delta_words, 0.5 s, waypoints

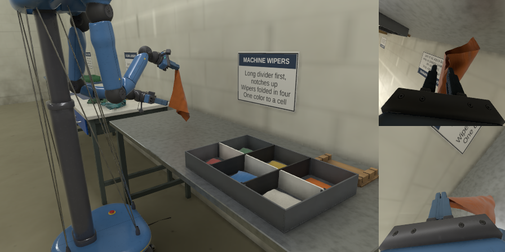R -82 131 1672, 72 42 56, 13 70 -70, 2. L -163 341 1652, 95 27 -14, 10 15 98, 26. Base. Camera 512, -1 29 96, 100 5 0

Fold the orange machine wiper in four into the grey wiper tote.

R right 0 close 2 L right 12 down 2 near 4 B500500500
